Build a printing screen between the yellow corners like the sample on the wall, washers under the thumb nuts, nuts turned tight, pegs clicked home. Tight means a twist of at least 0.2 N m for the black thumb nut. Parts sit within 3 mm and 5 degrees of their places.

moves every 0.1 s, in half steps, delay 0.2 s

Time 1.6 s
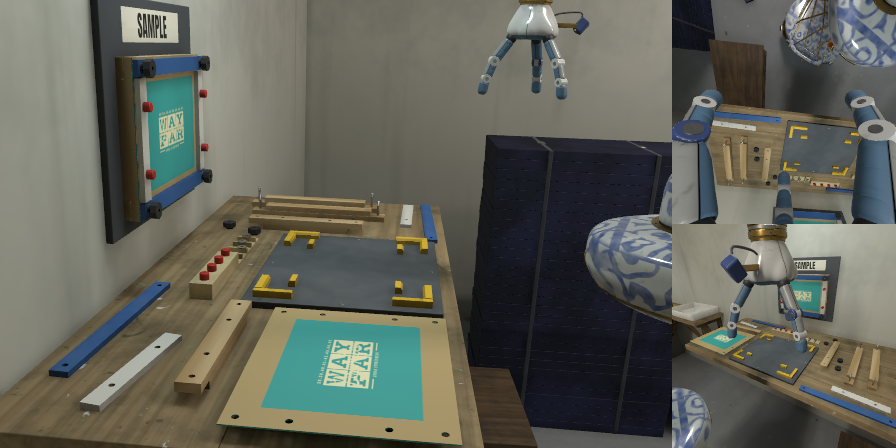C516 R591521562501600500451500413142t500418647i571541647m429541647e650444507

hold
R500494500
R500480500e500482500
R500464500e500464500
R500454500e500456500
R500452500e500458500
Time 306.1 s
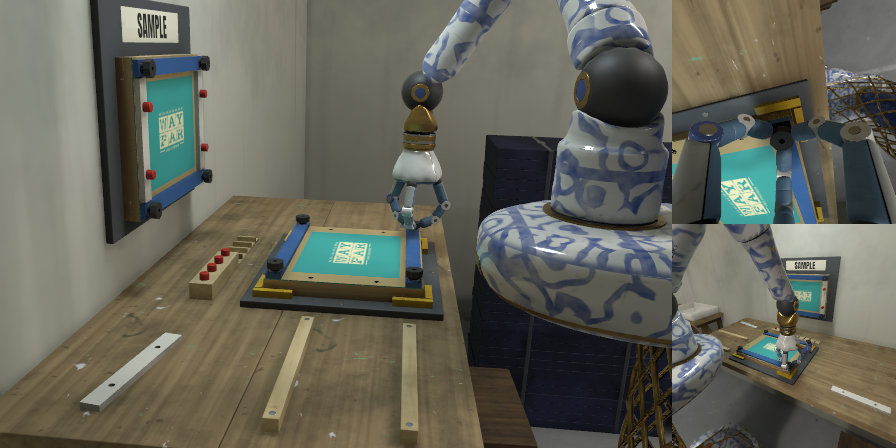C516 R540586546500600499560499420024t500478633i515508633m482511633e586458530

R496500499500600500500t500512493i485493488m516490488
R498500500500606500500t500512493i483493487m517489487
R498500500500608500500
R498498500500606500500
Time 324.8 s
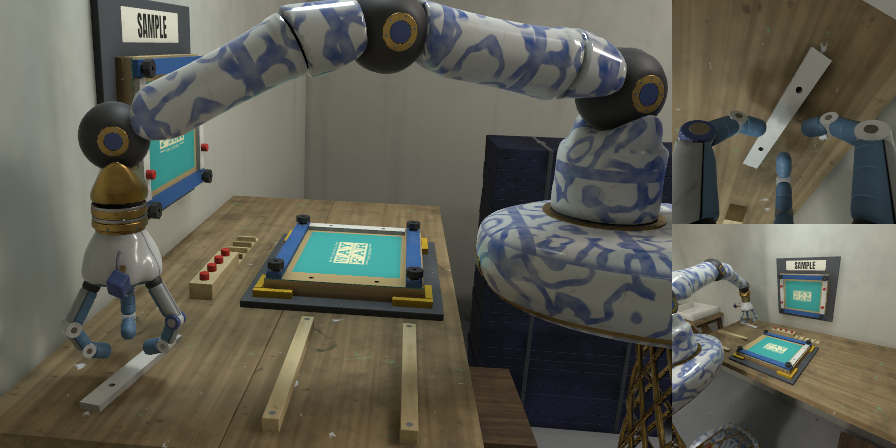C516 R442592427500600501404500526042t500470633i525514632m475514632e515499446

R500516502
R502532502
R502536502
R500528500
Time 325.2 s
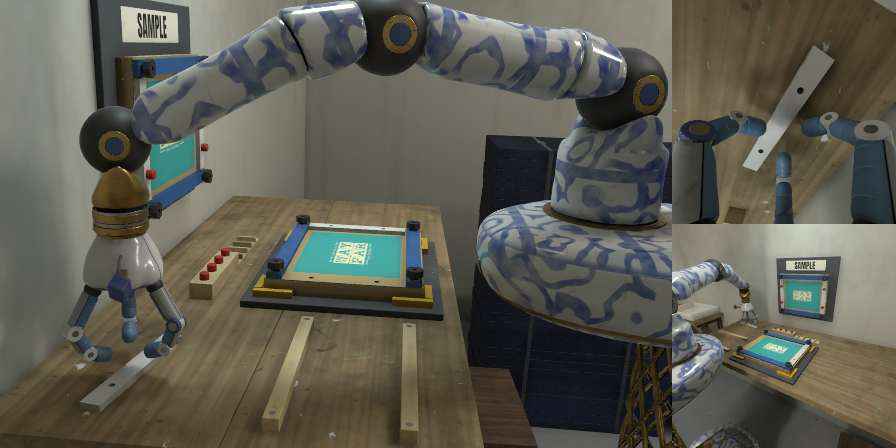C516 R442595427500600501404500527042t500470633i525514632m475514632e514499446

R500514500
R500504500
hold
hold
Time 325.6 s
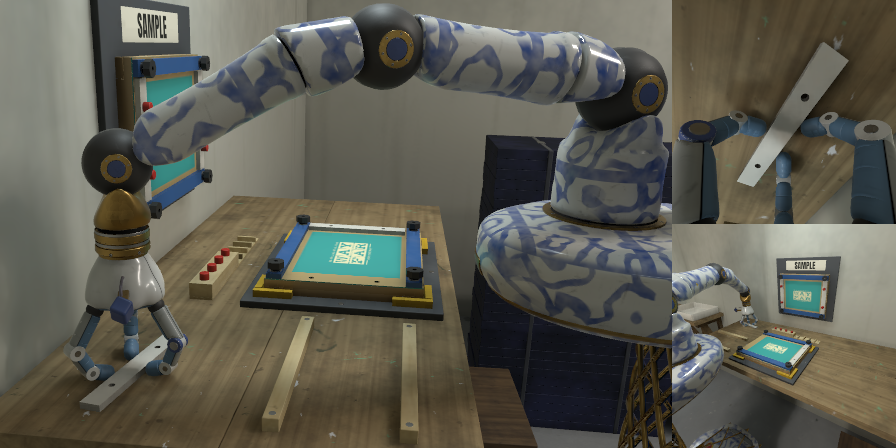C516 R442600427500600501404500527042t500471632i525514632m475514632e514503446

Rt500506500i496498500m504498500
hold
Rm504498500
Rt500498500i496498500m504498500
Ri496497500m499500500
hold
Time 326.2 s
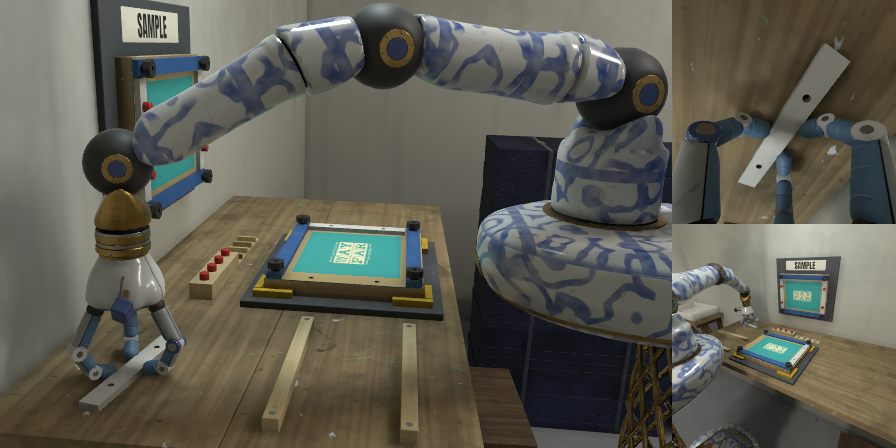C516 R442600427500600501404500527035t500475632i522513632m478513632e514503446

Ri499499500
Rt500503499i498499499m504498499
Rt500506498i495497497m508495497
Rt500508497i493495495m511494495
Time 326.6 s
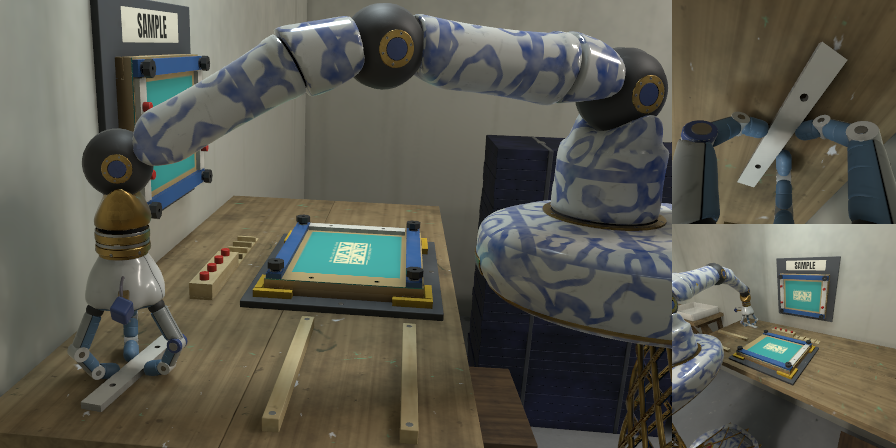C516 R442600427500600501404500527034t500473632i519511632m478513632e514503446

Rm507495496
Rt500508497i494494496m505495497
Rm505495497
Rt500507497
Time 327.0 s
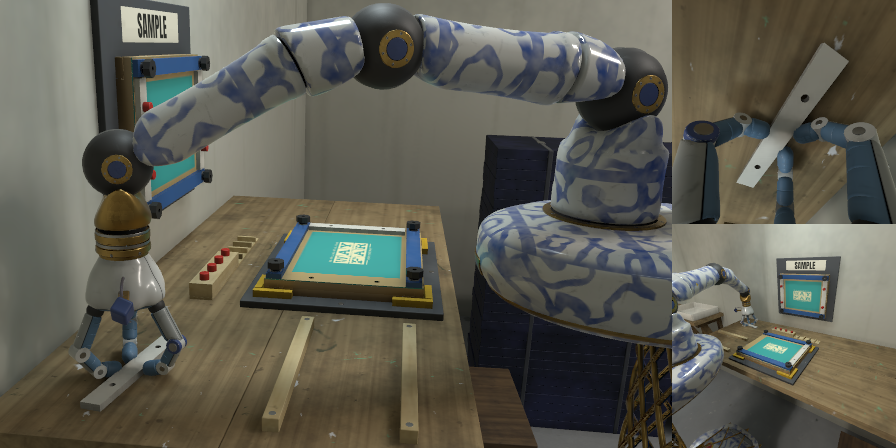C516 R442600427500600501404500527026t500475632i515511630m485511630e514503446

hold
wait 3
R500476502
R503450505500502500500
R516426515500508500500
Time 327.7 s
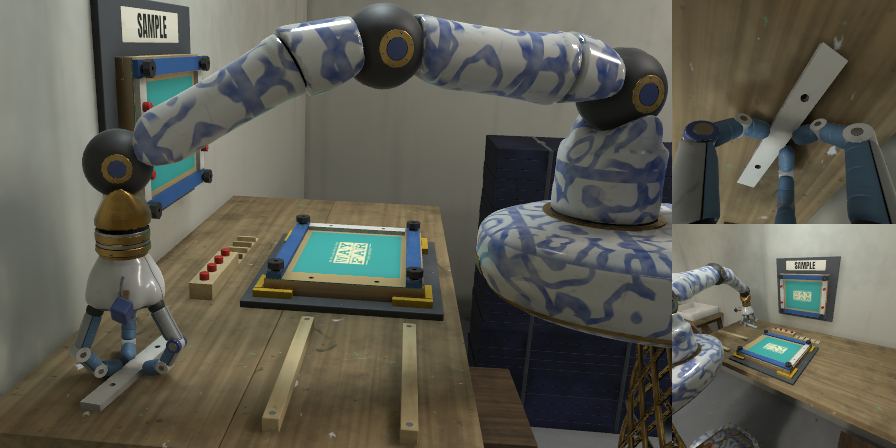C516 R442600427500600501404500527024t500475632i514511630m487511630e514503446

R527412527500516500500
R542414542500526500500
R555424553500534500500
R563436561502540500500
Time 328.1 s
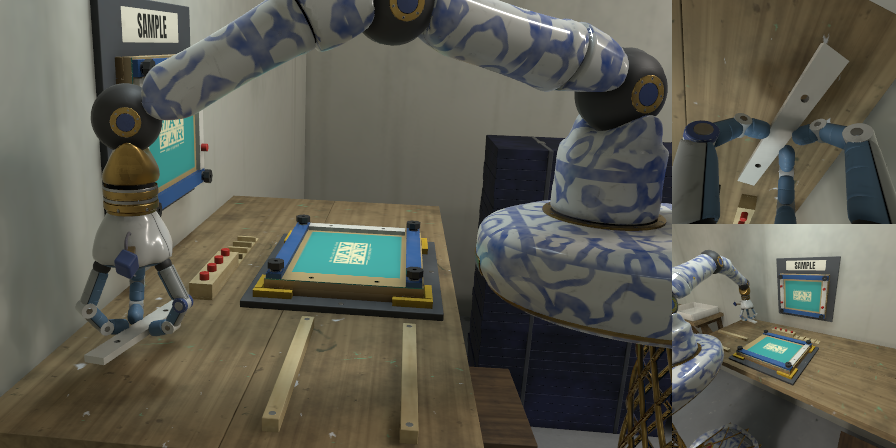C516 R445585431500600501405499533023t500475632i513511630m487511630e517488447

R569448568502544500500
R572460574502546500500
R575468575502546498500
R577478577502548498500
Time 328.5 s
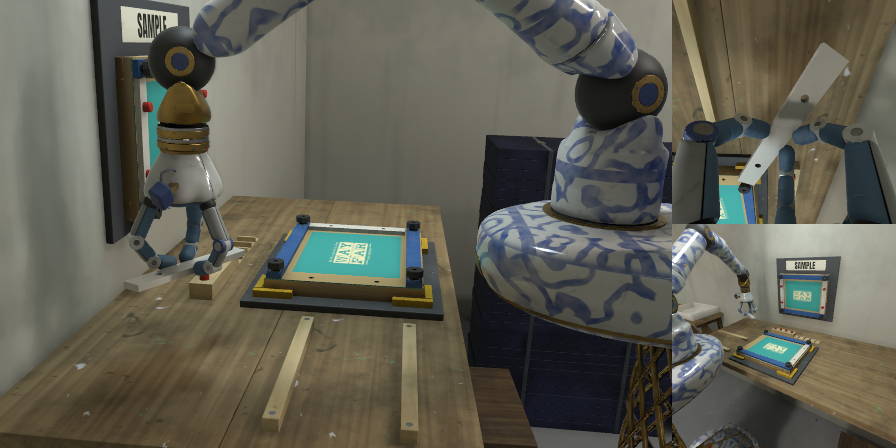C516 R458571443498600501419498558023t500475632i513511630m487511630e528465452

R578486579502550498500m501495498
R578494581502550500500
R579502578502548500500
R579510576502548498500
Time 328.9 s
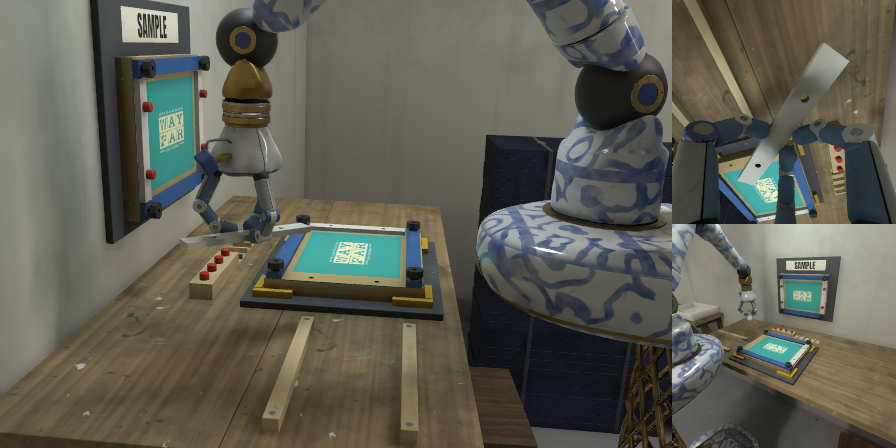C516 R475566460499600502444497583023t500475632i513511630m487511630e539452456

R577518577502548498500
R573528576502546500500
R570540572502544500500
R561556562502540498500
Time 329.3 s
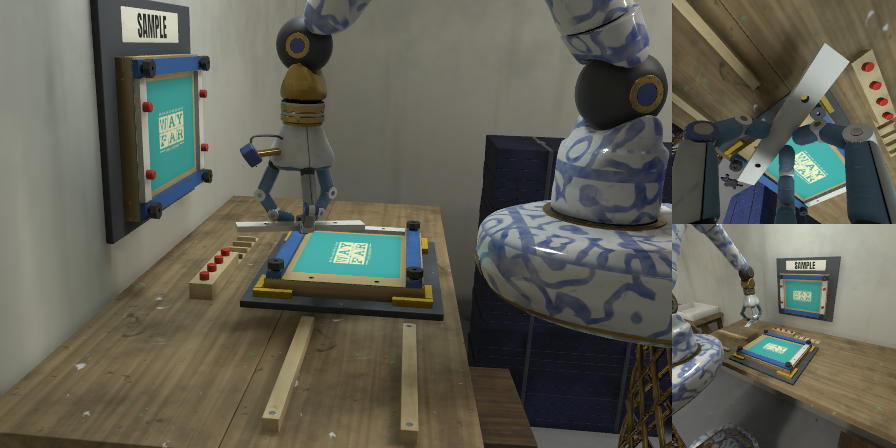C516 R492568477500600503478497598023t500475632i513511630m487511630e547445461

R550566548502532498500
R529560530502518500500
R513546513502508500500
R505524503
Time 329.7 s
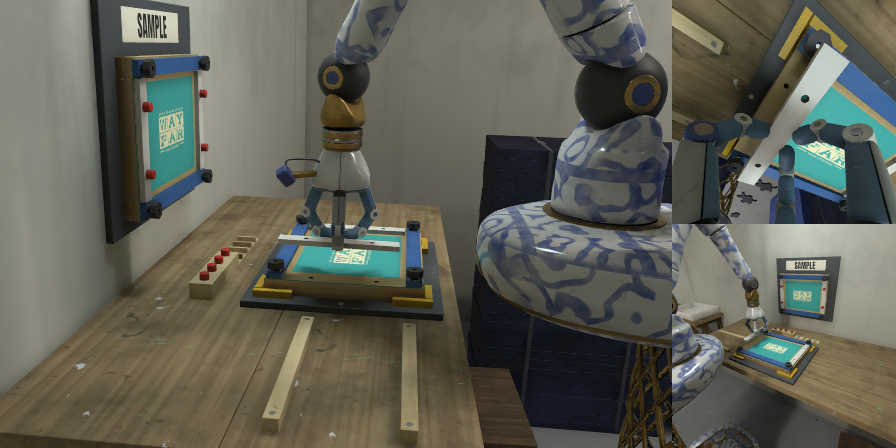C516 R506579490501600504508496600023t500475632i513511630m487511630e544447466

hold
R500500500
hold
hold
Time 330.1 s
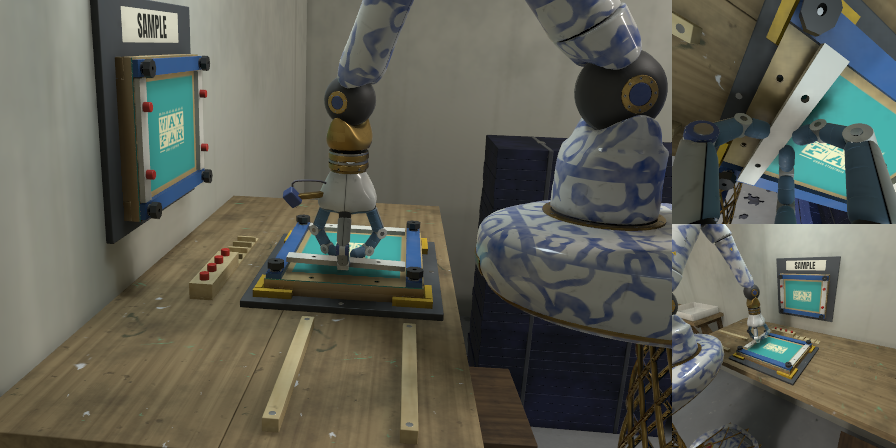C516 R508585492502600505511495599023t500475632i513511630m487511630e539451468

hold
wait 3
R500504498498500498500
R499510496495500497500
R498514492497500497500
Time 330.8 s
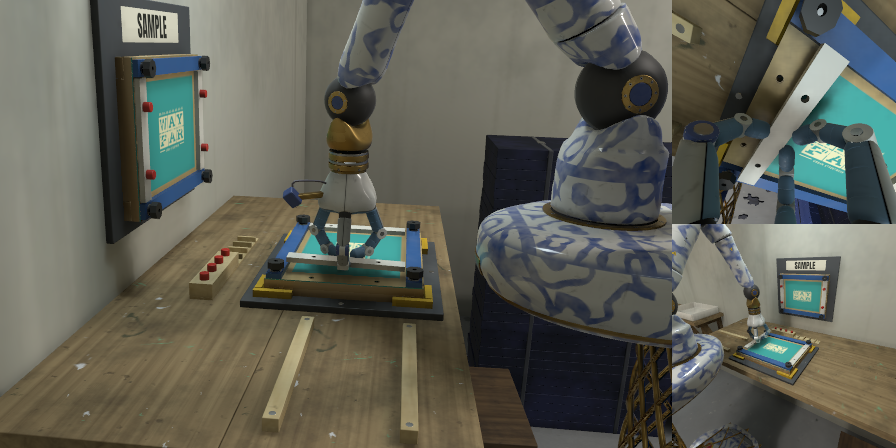C516 R508585492502600505511495599023t500475632i513511630m487511630e539451468

R497514486
R498508482
R499502480
R499500480
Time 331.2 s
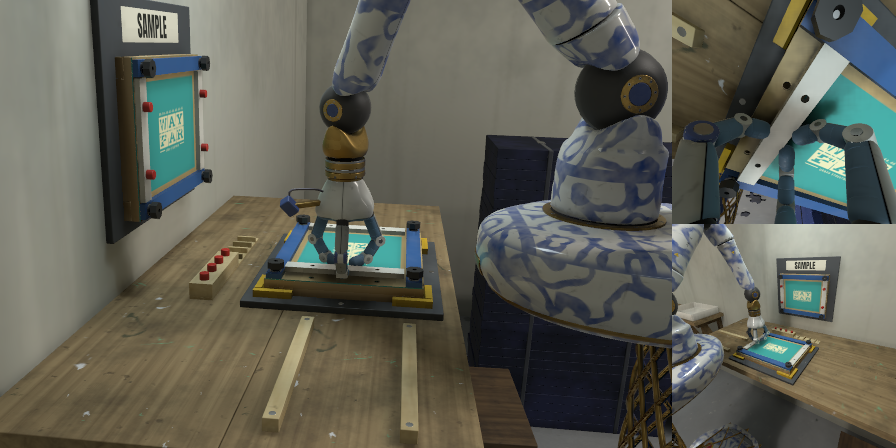C516 R507588489504600503511497599023t500475632i513511630m487511630e537453468

R498500482
hold
hold
hold
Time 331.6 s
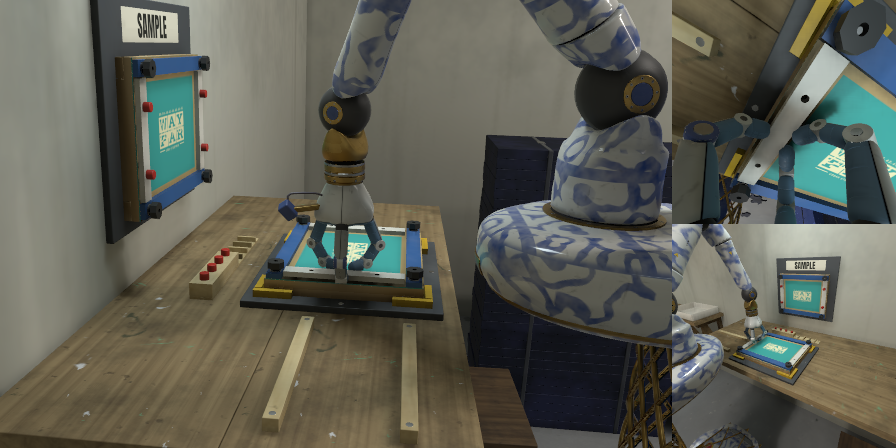C516 R507589486504600503511496599023t500475632i513511630m487511630e537453466

R500502500t500504499i498497499m501498499
R500504500t500499500i499500500m501500500
Ri501500500m499500500
R500500500t500498500i502501500m498501500
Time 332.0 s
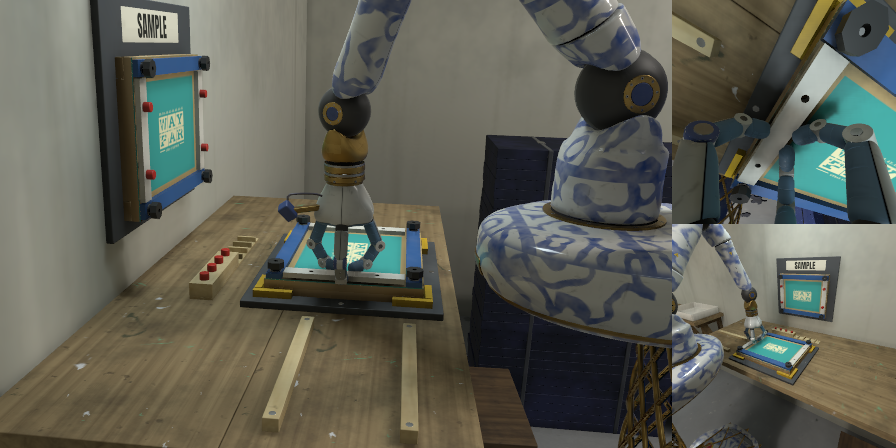C516 R507589485504600503511497599024t500475632i513511630m487511630e537453466

Rt500498500i503501500m497501500
Rt500497499i503501500m497502500
Rt500496500i508503501m492503501
Rt500498500i509503502m491503502
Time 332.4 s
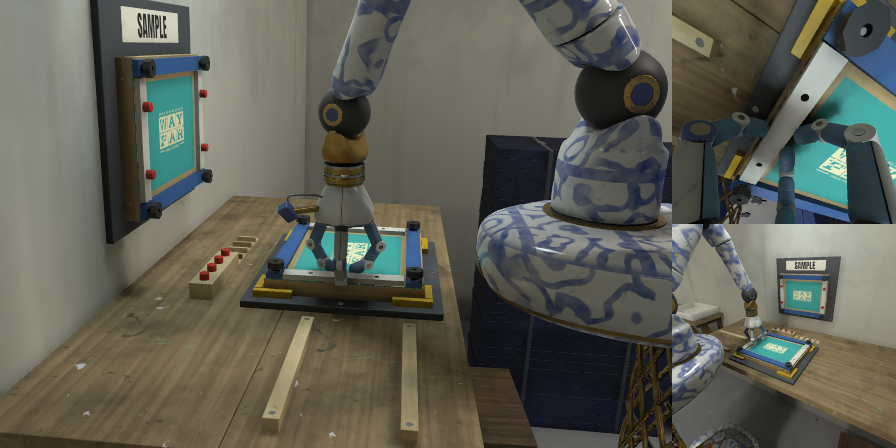C516 R507589485504600503511497599028t500472633i515512630m485512630e537453466

R500496500i501498502m499497503
R498484500t500505500m501497502
R492470500t500509500
R471464500t500500499i497498498m503498498
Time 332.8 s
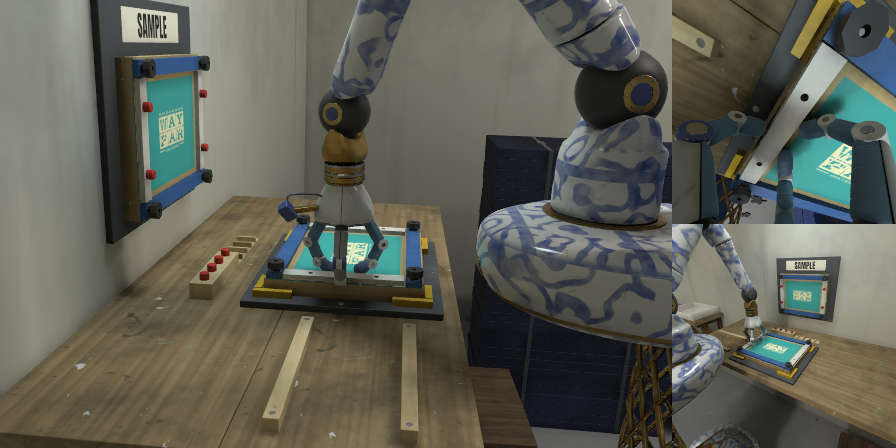C516 R507588485504600503511497599037t500470632i521513632m479513633e537453466

R446466504498500500500t500507496i488493493m512493493
R421476506t500503500i500499500m501499500
R407484507t500505499i495497498m505497498
R399490505500500502500t500499502i506503503m495503503
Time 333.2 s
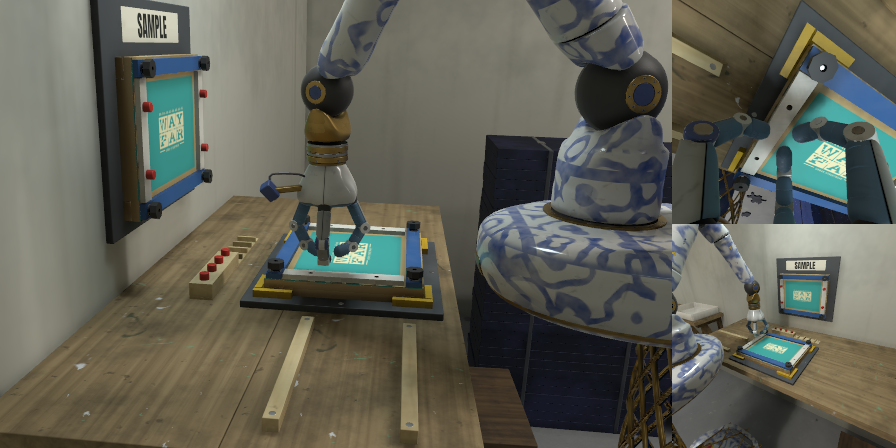C516 R498581486503600502511497599020t500477630i513508629m486508629e539451464

R399494505499500504500t500500501i504502502m496502502
R399500505
R399506507
R403514506498500502500
